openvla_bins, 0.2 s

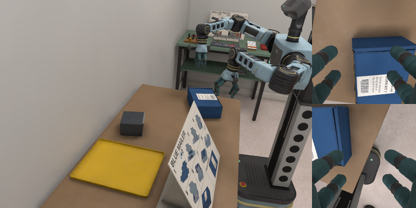R 282 -248 1676, -2 94 33, -7 -33 94, 50, tips 19 -33 131, 19 33 131, -19 34 131, -19 -33 131. L 365 -59 1404, -18 86 49, -98 -13 -13, 65, tips 19 40 131, 19 -41 131, -19 -40 131, -19 40 131. Base. Camera 795, 4 -87 -49

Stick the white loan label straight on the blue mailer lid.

128 128 128 128 128 128 114 128 128 128 128 128 128 128 128 128 128 128 128 137 131 98 127 124 132 149 128 128 128 128 128 128 128 128 128 128 128 128 128 128 128
